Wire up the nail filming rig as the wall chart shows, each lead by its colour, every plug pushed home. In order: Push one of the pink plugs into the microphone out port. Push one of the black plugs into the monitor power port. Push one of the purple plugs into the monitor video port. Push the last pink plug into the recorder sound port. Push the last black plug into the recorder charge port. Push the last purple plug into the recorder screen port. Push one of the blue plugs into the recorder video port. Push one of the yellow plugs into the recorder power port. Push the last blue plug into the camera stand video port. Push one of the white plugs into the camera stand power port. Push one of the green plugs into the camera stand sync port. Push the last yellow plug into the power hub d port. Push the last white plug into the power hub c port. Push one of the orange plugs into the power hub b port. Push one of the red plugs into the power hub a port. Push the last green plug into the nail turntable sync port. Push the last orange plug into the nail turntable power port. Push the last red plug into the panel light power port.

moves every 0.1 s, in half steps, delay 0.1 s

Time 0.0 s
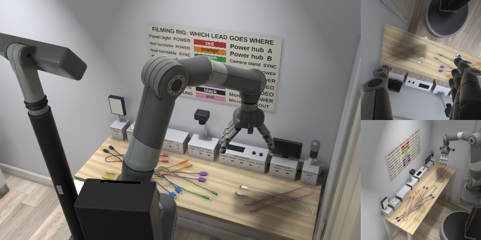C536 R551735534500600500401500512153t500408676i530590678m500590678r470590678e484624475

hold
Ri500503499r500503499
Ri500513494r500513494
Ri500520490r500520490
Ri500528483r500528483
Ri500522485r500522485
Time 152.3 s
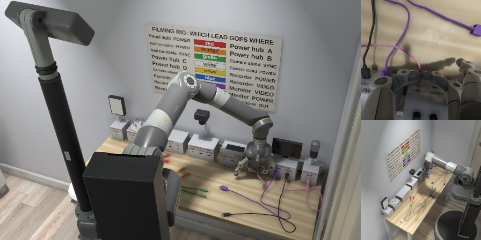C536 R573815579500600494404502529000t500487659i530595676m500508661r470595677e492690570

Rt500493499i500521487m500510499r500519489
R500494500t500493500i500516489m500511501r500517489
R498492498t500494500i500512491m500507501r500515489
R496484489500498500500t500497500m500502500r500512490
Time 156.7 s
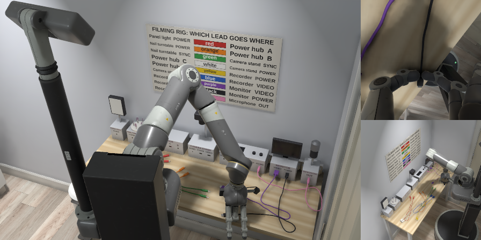C536 R537825524492600496505497400002t500486658i530625657m500511660r470623658e494680567

Rt500499500m500499500
Rt500503498i500498502m500494497r500499500
Ri500496503r500498502
R500496500i500495504r500497502
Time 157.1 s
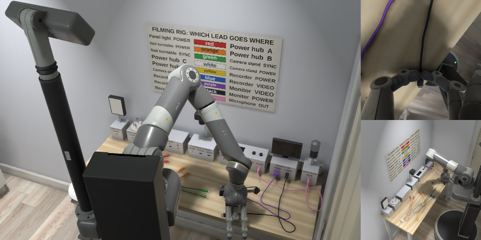C536 R537825524492600496505497400000t500487658i530624657m500509660r470621660e494680567

R500490500i500496503r500499501
R500480500i500494505m500494497
R500470500t500504498i500493505r500501499
R500460500i500492506m500493496r500499500
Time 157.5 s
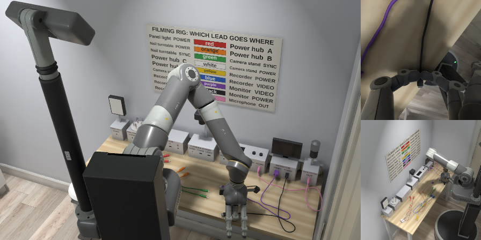C536 R537821524492600496506497400000t500487658i530618663m500508660r470618663e492677567

R500458500
R502470500t500505497i500494504m500491495r500495504
R500484500t500506497i500495503r500492505
R500494500i500495503m500490494r500492505
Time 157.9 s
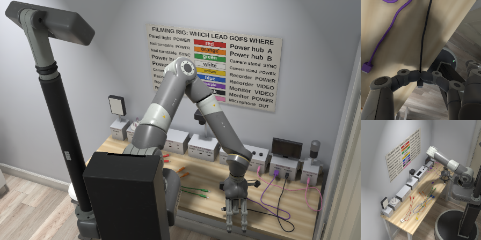C536 R537814524492600496505497400000t500487658i530611668m500508660r470616664e490671565

Rt500507496i500495503m500489493
Ri500495503m500488493r500493504
Rt500508496i500495503r500493504
R500498500t500508495i500495503m500487492r500493504
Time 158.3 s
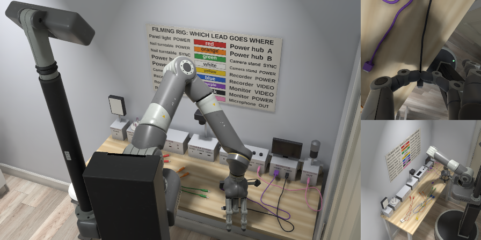C536 R537813524492600496505497400000t500487658i530605671m500508660r470607669e490671565

R501488504500504500500i500495502m500486491r500494503
R503474509500510500500t500509495i500495502m500485491r500495503
R507456517500520500500i500496502r500495503
R512444526500532500500
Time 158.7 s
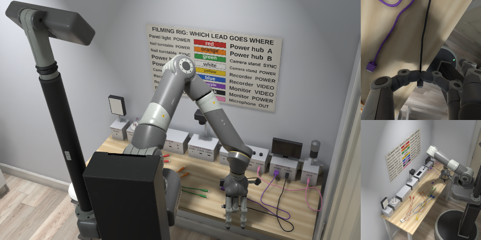C536 R538811525492600496502497400000t500487658i530598674m500508660r470599674e489668565

R517444535500544500500i500497501r500497501
R520452543500552498500
R523470548500558498500e484484496
R522488552500560498500e491500503
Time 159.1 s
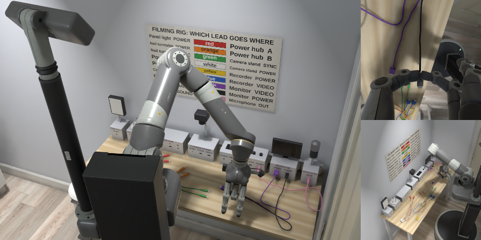C536 R542798534492600500465497407000t500488658i530595676m500508661r470595676e484658562

R522496552500562498500e495504503
R522500552500562498500
R523500550500562498500
R522500552500562498500
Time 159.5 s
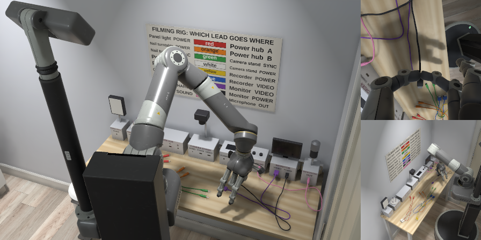C536 R546797544494600503430498429000t500488658i530595676m500508661r470595676e483659562

R522500552500562498500
R522502552500562498500
R522506552498562498500
R522514552498562498500
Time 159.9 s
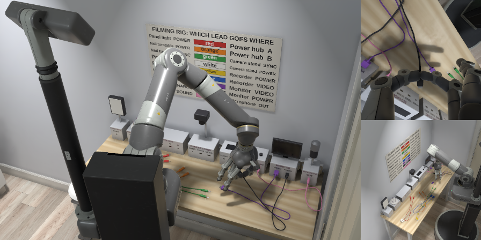C536 R552797556497600505405498470000t500488658i530595676m500508661r470595676e482661564

R522530552498560498500
R521544550500556498500
R519550547500544498500
R518550543500532500500
